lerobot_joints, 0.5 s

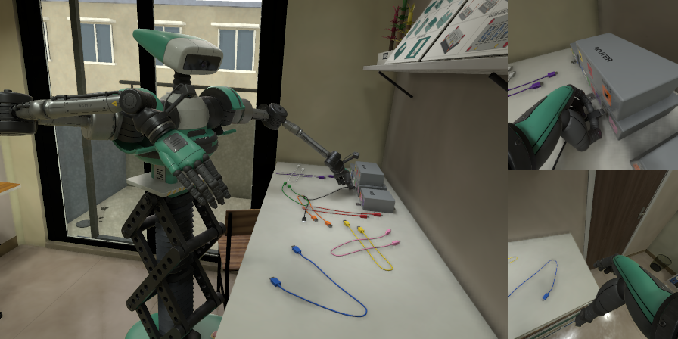R joints 68 106 -51 127 94 -54 57, 416 -336 321, 15 44 -88, 94 -34 -1, 96, tips 15 -12 123, 21 106 124, 4 106 125, -13 107 122, -28 104 102. L joints 71 78 -102 67 43 -49 142, 437 728 22, 47 16 -87, 32 -95 0, 4, tips 17 -33 106, 18 -60 108, 6 -44 68, -10 -41 60, -22 -41 54. Torso joints 341. Base. Camera 851 -860 568, -50 81 -29, 84 54 5
{"right_j1.pos": 67.6, "right_j2.pos": 105.9, "right_j3.pos": -51.3, "right_j4.pos": 127.3, "right_j5.pos": 93.8, "right_j6.pos": -53.9, "right_j7.pos": 56.7, "right_grip.pos": 100, "right_thumb_x.pos": 15.0, "right_thumb_y.pos": -12.0, "right_thumb_z.pos": 123.1, "right_index_x.pos": 21.1, "right_index_y.pos": 105.6, "right_index_z.pos": 124.2, "right_middle_x.pos": 4.0, "right_middle_y.pos": 106.3, "right_middle_z.pos": 125.3, "right_ring_x.pos": -12.5, "right_ring_y.pos": 106.7, "right_ring_z.pos": 121.6, "right_little_x.pos": -28.1, "right_little_y.pos": 104.4, "right_little_z.pos": 102.2, "left_j1.pos": 70.6, "left_j2.pos": 78.1, "left_j3.pos": -102.1, "left_j4.pos": 67.1, "left_j5.pos": 42.7, "left_j6.pos": -49.1, "left_j7.pos": 141.7, "left_grip.pos": 4, "left_thumb_x.pos": 17.4, "left_thumb_y.pos": -32.6, "left_thumb_z.pos": 106.4, "left_index_x.pos": 18.2, "left_index_y.pos": -59.7, "left_index_z.pos": 107.6, "left_middle_x.pos": 6.4, "left_middle_y.pos": -43.8, "left_middle_z.pos": 67.5, "left_ring_x.pos": -9.6, "left_ring_y.pos": -41.3, "left_ring_z.pos": 60.2, "left_little_x.pos": -21.7, "left_little_y.pos": -40.7, "left_little_z.pos": 53.9, "t1.pos": 341.4, "forward.pos": 0.0, "left.pos": 0.0, "turn_left.pos": 0.0}

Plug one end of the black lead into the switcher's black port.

{"right_j1.pos": 67.6, "right_j2.pos": 105.8, "right_j3.pos": -51.3, "right_j4.pos": 127.2, "right_j5.pos": 93.7, "right_j6.pos": -54.0, "right_j7.pos": 56.7, "right_grip.pos": 100, "right_thumb_x.pos": 14.9, "right_thumb_y.pos": -12.0, "right_thumb_z.pos": 123.1, "right_index_x.pos": 21.1, "right_index_y.pos": 105.6, "right_index_z.pos": 124.3, "right_middle_x.pos": 3.9, "right_middle_y.pos": 106.3, "right_middle_z.pos": 125.3, "right_ring_x.pos": -12.6, "right_ring_y.pos": 106.7, "right_ring_z.pos": 121.6, "right_little_x.pos": -28.2, "right_little_y.pos": 104.3, "right_little_z.pos": 102.2, "left_j1.pos": 70.4, "left_j2.pos": 76.6, "left_j3.pos": -101.8, "left_j4.pos": 64.7, "left_j5.pos": 43.5, "left_j6.pos": -48.9, "left_j7.pos": 140.4, "left_grip.pos": 1, "left_thumb_x.pos": 16.9, "left_thumb_y.pos": -33.8, "left_thumb_z.pos": 106.2, "left_index_x.pos": 18.6, "left_index_y.pos": -56.6, "left_index_z.pos": 105.9, "left_middle_x.pos": 6.4, "left_middle_y.pos": -43.9, "left_middle_z.pos": 67.1, "left_ring_x.pos": -9.7, "left_ring_y.pos": -41.3, "left_ring_z.pos": 59.8, "left_little_x.pos": -21.5, "left_little_y.pos": -40.7, "left_little_z.pos": 53.9, "t1.pos": 341.4, "forward.pos": 0.0, "left.pos": 0.0, "turn_left.pos": 0.0}
